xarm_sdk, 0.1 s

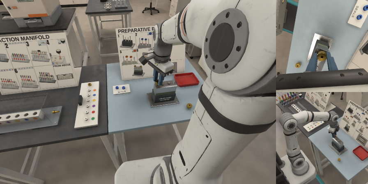R 447 -19 994, 0 -1 -100, 90 44 0, 25. Camera 1 139 1423, 67 -9 -74, -14 -99 0
arm.set_servo_cartesian([446.8, -18.7, 994.2, -180.0, 0.4, 116.4])
arm.set_gripper_position(191)

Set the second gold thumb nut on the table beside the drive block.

arm.set_servo_cartesian([448.0, -18.8, 994.0, -180.0, 0.4, 147.4])
arm.set_gripper_position(160)
